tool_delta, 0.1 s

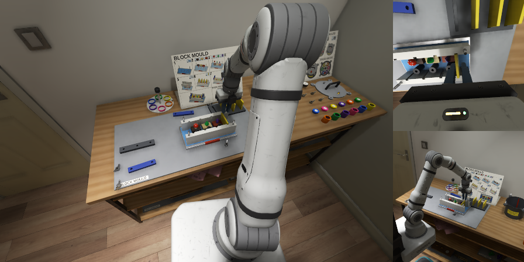R 145 546 580, -1 100 0, 95 1 30, 14. Base. Camera 678, 0 77 63, 100 0 0

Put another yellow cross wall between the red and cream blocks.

R531525487500500499506 B500500500
